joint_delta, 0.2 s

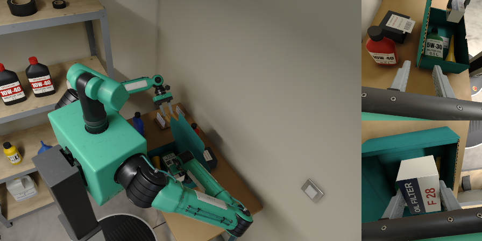R joints 51 42 -89 121 -130 68 3, 403 -85 159, 7 27 -96, -98 20 -1, 55. L joints 40 39 -39 79 101 -87 -82, 604 222 252, -18 -75 -64, -97 23 1, 40. Torso joints 848. Base. Camera -199 -615 1406, 51 46 -72, 73 -68 8

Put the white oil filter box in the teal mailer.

R489476495485480497528490 L500500500501500501501500 B500500500
